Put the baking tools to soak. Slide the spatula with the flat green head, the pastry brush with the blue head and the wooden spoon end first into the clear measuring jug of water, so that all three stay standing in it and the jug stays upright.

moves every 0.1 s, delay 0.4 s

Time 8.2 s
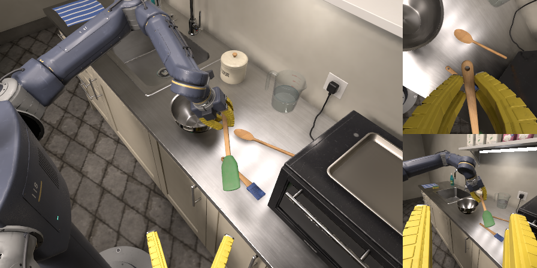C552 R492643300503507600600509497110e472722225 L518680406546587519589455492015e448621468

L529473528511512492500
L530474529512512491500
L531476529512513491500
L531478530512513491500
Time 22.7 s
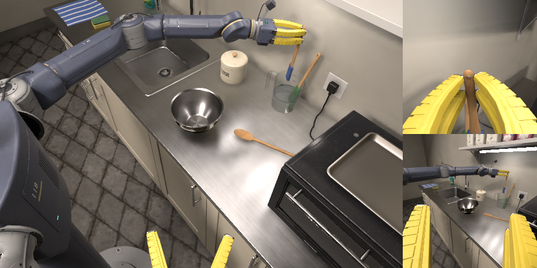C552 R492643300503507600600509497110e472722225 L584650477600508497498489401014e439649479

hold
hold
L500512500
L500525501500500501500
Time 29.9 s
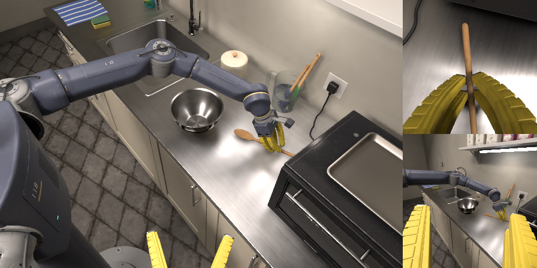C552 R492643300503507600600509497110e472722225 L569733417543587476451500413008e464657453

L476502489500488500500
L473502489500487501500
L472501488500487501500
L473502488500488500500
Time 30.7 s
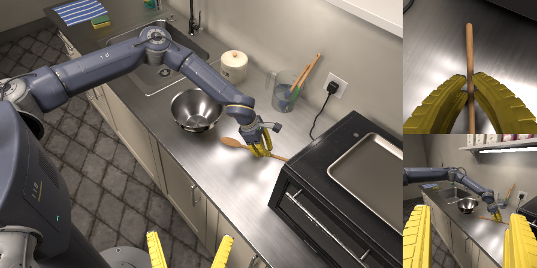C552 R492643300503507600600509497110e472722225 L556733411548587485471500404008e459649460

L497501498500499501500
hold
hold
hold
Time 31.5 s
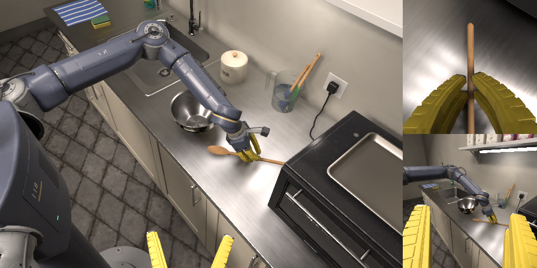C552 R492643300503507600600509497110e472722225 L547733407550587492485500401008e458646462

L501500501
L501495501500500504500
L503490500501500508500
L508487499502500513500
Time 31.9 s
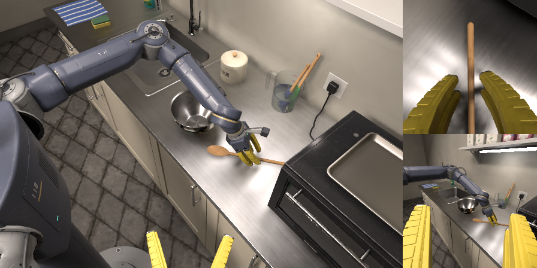C552 R492643300503507600600509497110e472722225 L547733406549587492485500401037e458646462

L512488499503500516500
L515491497503500517500
L516495497503500518500
L515500497502500518500
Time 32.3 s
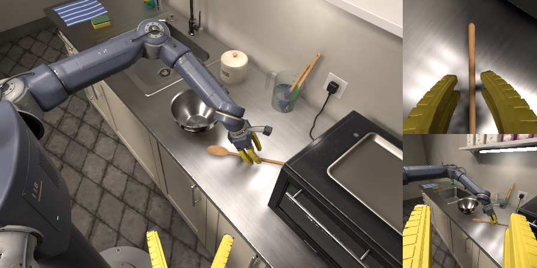C552 R492643300503507600600509497110e472722225 L547731407544589493485500401037e459643460

L512503497502500516500
L507504498502500513500
L503503499502500509500
L501502500
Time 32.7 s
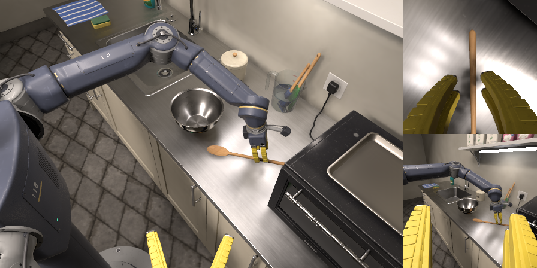C552 R492643300503507600600509497110e472722225 L553728406521598497485500401037e469640446

L501501501501500501500
hold
hold
L500503498501504500500
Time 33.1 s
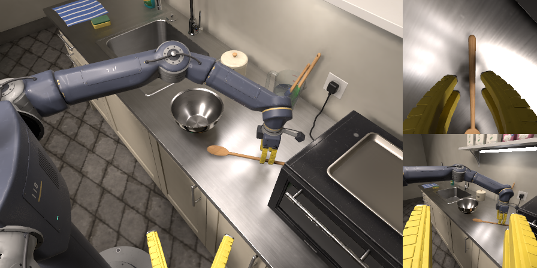C552 R492643300503507600600509497110e472722225 L557729405501600498485499401037e477644430

L500507496501507500500
L500513496501506500500
L499516498501504500469
L499514499
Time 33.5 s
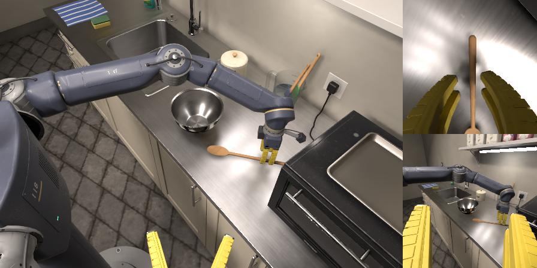C552 R492643300503507600600509497110e472722225 L557729405500600499485499401037e477644428

L500508499
L501503500
hold
hold
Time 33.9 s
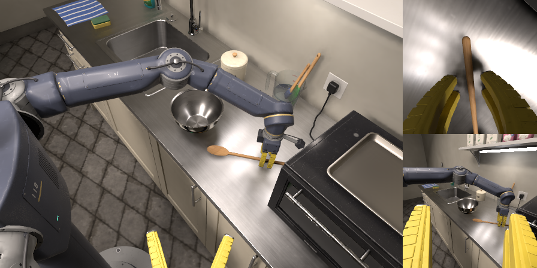C552 R492643300503507600600509497110e472722225 L557734404500600501477501403037e478647426

hold
hold
L500486501500500499500
L500468502500499497500
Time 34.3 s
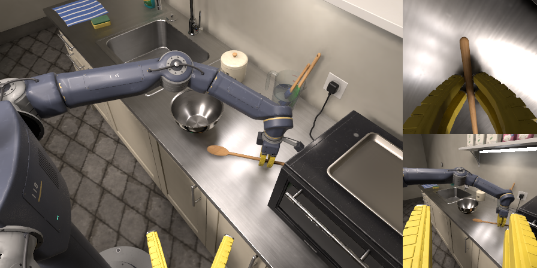C552 R492643300503507600600509497110e472722225 L557736404500600500476500403011e478649426

L502452504499499493504
L502447506499498489500
L503445509499498487500
L504444511499498486500
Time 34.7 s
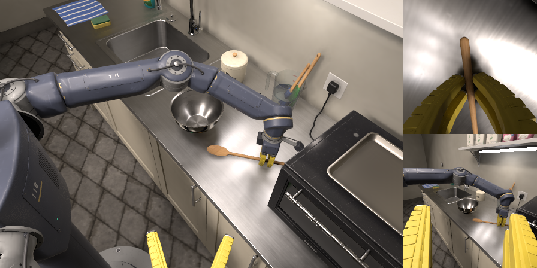C552 R492643300503507600600509497110e472722225 L557734404501600501476501403011e478647427

L506445515499498485500
L506447518499498484500
L507448521499498484500
L508450524498498483500
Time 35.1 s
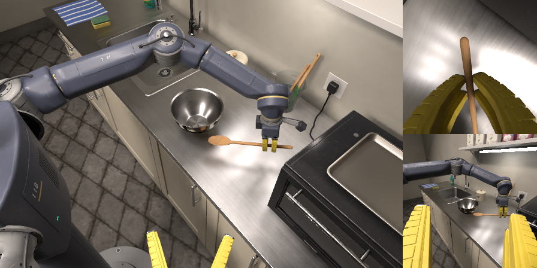C552 R492643300503507600600509497110e472722225 L558712406516599500479504402011e472631439

L510451527498498482500e473483527
L510453531498498482500e473486526
L511455533498498482500
L511457535498498482500
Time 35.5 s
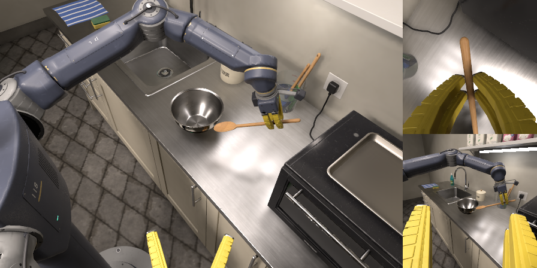C552 R492643300503507600600509497110e472722225 L560689414538592500483507402011e462618451

L512459538498499481500
L512463539498499480500
L512468540498498480500
L513471540497498480500
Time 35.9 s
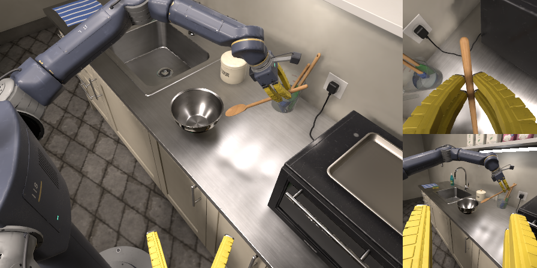C552 R492643300503507600600509497110e472722225 L565669426561579499488507401011e450613462

L513475540497499480500
L512478541497499479500
L512482539497499479500
L512486538497499480500
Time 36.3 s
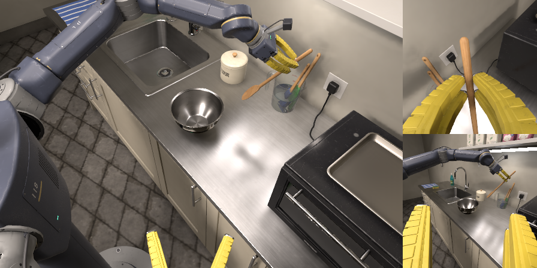C552 R492643300503507600600509497110e472722225 L570652443581559498493507401011e441616473

L511490536497499480500
L510493533497499480500
L508497528497499483500
L507501521498500487500
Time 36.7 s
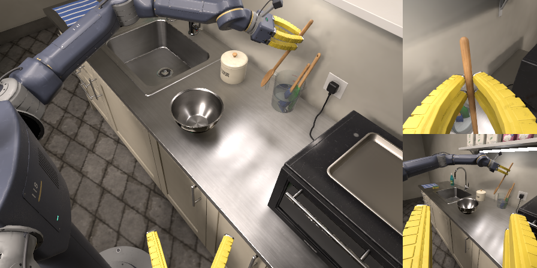C552 R492643300503507600600509497110e472722225 L575642460594533497496504400011e435626480

L504501511499500492500
hold
hold
L500501500
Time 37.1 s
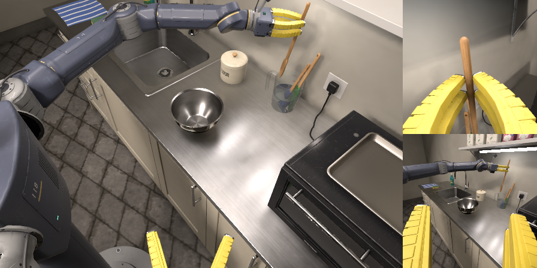C552 R492643300503507600600509497110e472722225 L579639473600507497497500400011e435642482

hold
hold
L500512499
L500525499500500499500
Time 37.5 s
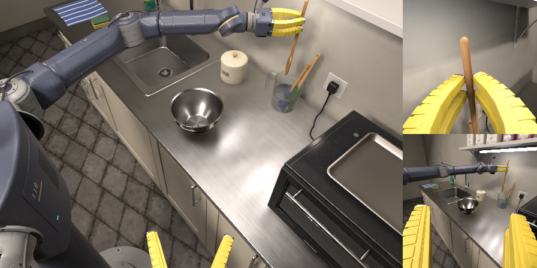C552 R492643300503507600600509497110e472722225 L580639476600500497497500400011e435648482

L499537499e500546495
L498543499e499553493
L498545500501499498500
L498544500
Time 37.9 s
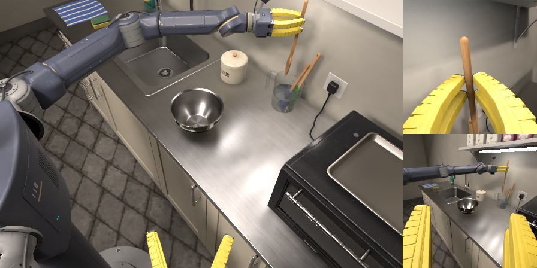C552 R492643300503507600600509497110e472722225 L580641476600500497497500400011e435650482

L497541500500500498500
L496536500
L497531500500500499500
L497525499500500499500
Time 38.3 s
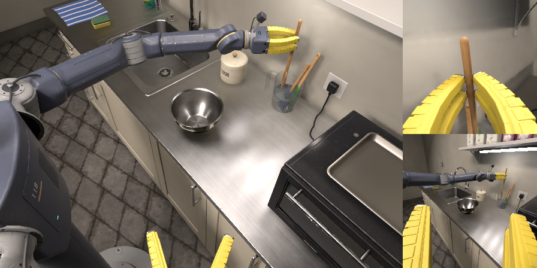C552 R492643300503507600600509497110e472722225 L580658476600499497497500400011e435669479

L498519500
L498513501500500499526
L499507500
hold
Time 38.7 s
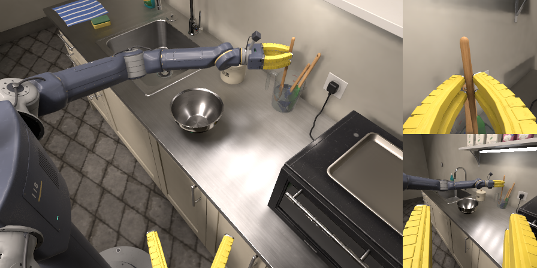C552 R492643300503507600600509497110e472722225 L578674476600497497497500400011e433682476

hold
hold
hold
hold
